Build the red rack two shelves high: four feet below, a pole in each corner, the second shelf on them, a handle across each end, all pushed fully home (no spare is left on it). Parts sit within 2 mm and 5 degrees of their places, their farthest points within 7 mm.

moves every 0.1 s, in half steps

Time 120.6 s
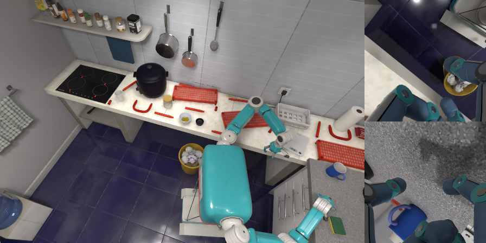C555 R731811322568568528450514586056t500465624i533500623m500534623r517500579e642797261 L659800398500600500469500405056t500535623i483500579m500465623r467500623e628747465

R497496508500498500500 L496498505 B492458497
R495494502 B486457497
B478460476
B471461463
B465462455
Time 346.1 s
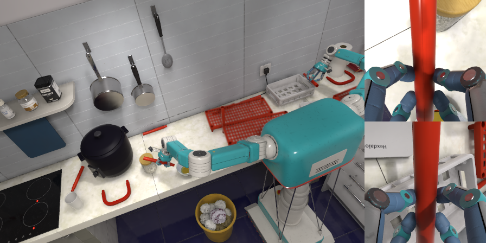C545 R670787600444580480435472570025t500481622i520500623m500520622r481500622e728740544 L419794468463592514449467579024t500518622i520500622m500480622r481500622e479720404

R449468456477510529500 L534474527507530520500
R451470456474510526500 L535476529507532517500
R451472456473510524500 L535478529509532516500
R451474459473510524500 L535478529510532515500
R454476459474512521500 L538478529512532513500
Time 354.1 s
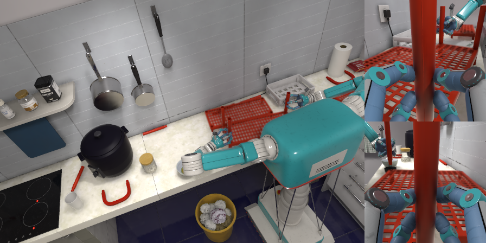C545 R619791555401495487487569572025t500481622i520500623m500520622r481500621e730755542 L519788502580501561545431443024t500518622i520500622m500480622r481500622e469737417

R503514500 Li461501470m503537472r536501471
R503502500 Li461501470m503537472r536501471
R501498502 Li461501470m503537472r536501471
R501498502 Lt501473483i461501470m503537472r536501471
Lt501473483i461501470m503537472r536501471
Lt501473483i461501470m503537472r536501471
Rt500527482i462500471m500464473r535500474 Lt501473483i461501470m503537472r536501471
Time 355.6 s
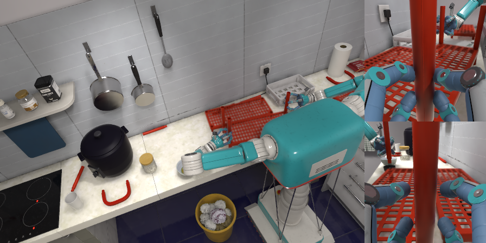C545 R619791555401497488489569571051t500468623i532500623m500532623r469500622e730754542 L519788502580501561545431443024t500518622i520500622m500480622r481500622e469737417

Rt500495500i506500500m500506500r493500501 Li461501469m503537472r536501470
Lt501473483i461501470m503537473r536501471
Rt500501500i499500500r501500500 Lt501473483i461501470m503537473r536501471
Li461501469m503537472r536501470
Rr501500500 Lt501473483i461501469m503537472r536501471
Lt501473482i461501469m503537472r536501470
Lt501473483i461501470m503537473r536501471
L499500498502500499500t501473483i461501470m503537473r536501471
L499506498i461501469m503537472r536501470
L500514497502500499500t501473483i461501469m503537472r536501471
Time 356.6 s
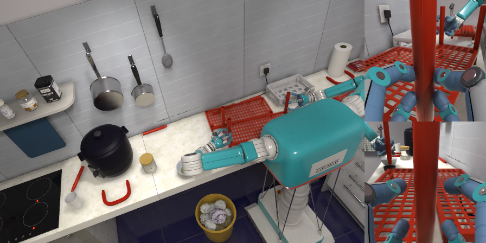C545 R619791555401497488489569571056t500465623i535500623m500535623r465500623e730754542 L519789502580500561544431442024t500518622i520500622m500480622r481500622e469738417

L500520497503500498500t501473482i461501469m503537472r536501470
L502520499t501473483i461501470m503537473r536501471e495520513
L500514500502500499500t501473483i461501470m503537473r536501471
L500506500t501473483i461501470m503537473r536501471
Lt501473483i461501469m503537472r536501471
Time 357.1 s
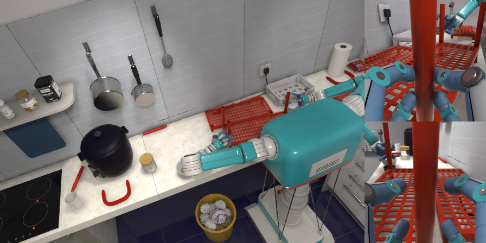C545 R619791555401497488489569571056t500465623i535500623m500535623r465500623e730754542 L519793502580498561543432441024t500518622i520500622m500480622r481500622e468742419

Lt501473483i461501469m503537472r536501471
Lt501473483i461501470m503537473r536501471
Lt501473483i461501470m503537473r536501471
Lt501473483i461501470m503537473r536501471
L499502498499500498500t501473483i461501469m503537473r536501471
L500504500t501473483i461501469m503537473r536501471
L502504499t501473483i461501470m503537473r536501471
L502504499t501473483i461501470m503537473r536501471
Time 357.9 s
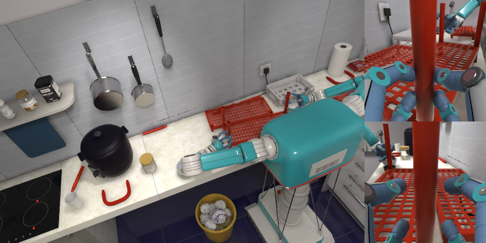C545 R619791555401497488489569571056t500465623i535500623m500535623r465500623e730754542 L519794502580498561543431442024t500518622i520500622m500480622r481500622e468743419

L499506498t501473483i461501469m503537473r536501471
L499506498t501473483i461501469m503537473r536501471
L502506499t501473482i461501469m503537472r536501471
L500506500t501473483i461501469m503537473r536501471
L499504498498500501500t501473482i461501468m503537472r535501471
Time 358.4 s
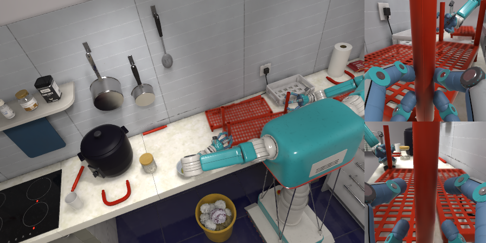C545 R619791555401497488489569571056t500465623i535500623m500535623r465500623e730754542 L519796502580497560542431441025t500518622i520500622m500480622r481500622e468744420

Lt501473482i461501469m504537473r536501471
Lt501473482i461501468m504537472r535501471
Lt501473482i461501468m504537472r535501471
L499506498t501473483i461501468m504537473r535501471
L500514497t501473483i461501469m504537473r535501471
L500520497t501473482i461501468m504537472r535501471
L499522498t501473482i461501468m504537473r535501471
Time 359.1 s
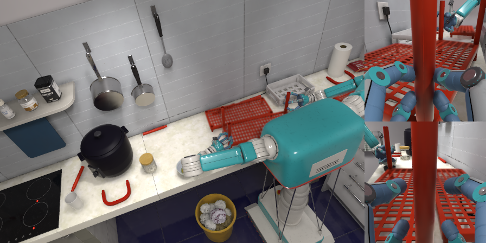C545 R619791555401497488489569571056t500465623i535500623m500535623r465500623e730754542 L519797502580497560542431441025t500518622i520500622m500480622r482500622e468745420

L499522498498500501500t501473482i461501468m504537473r535501472
L499522498t501473482i461501468m504537473r535501472
L499516498t501473482i461501468m504537473r535501472
Lt501473482i461501468m504537473r535501472
L499506498t501473482i461501468m504537473r535501472
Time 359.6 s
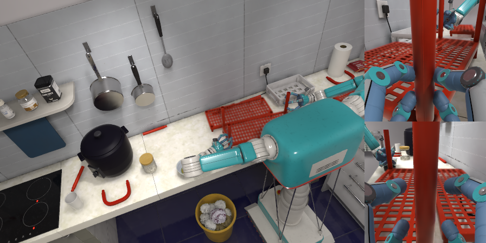C545 R619791555401497488489569571056t500465623i535500623m500535623r465500623e730754542 L519800502580497560542431441024t500518622i520500622m500480622r482500622e467748421

L499498498t501473482i461501468m504537473r535501472
L499494498t501473482i461501468m504537473r535501472
Lt501473483i462501470m504537473r535501472
Lt501473483i462501470m504537473r535501472
Lt501473483i462501470m504537473r535501472
Lt501474484i463501472m502536474r534501473
Lt500487494i479501490m502519491r519501490
Lt500501500i499500500m500500501r500500501
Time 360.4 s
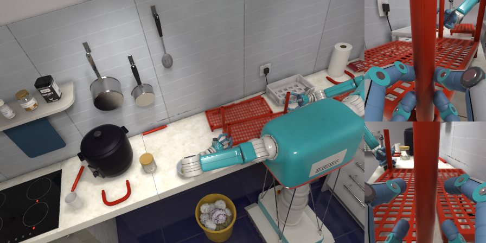C545 R619791555401497488489569571056t500465623i535500623m500535623r465500623e730754542 L519799502580498560543431441026t500519623i521500623m500480623r481500622e467747421

Lt500502500i501500500m500499500r499500500
Lt500502500i502500500m500498500r498500500
Lt500503499i503500499m500497499r497500499
Lt500509500i509500500m500491500r491500500
Lt500515500i515500500m500486500r485500500
Li512500500m500488500
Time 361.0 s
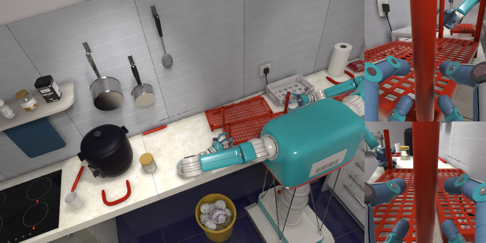C545 R619791555401497488489569571056t500465623i535500623m500535623r465500623e730754542 L519799502580498560543431441050t500532623i532500623m500468623r469500623e467747421

Lt500506500i505500500m500494500r493500500
Lm500499500
Lr501500500
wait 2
R514496500
R530492501
R544490503
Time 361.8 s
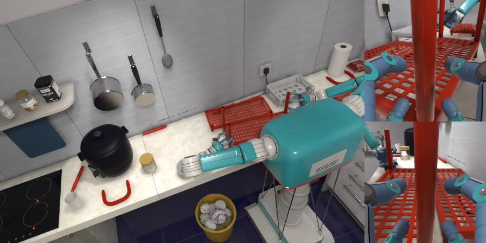C545 R622791556401497488489569571056t500465623i535500623m500535623r465500623e732752541 L519799502580498560543431441056t500535623i535500623m500465623r466500623e467747421

R551488506
R546490506
R537492503
R520494500
hold
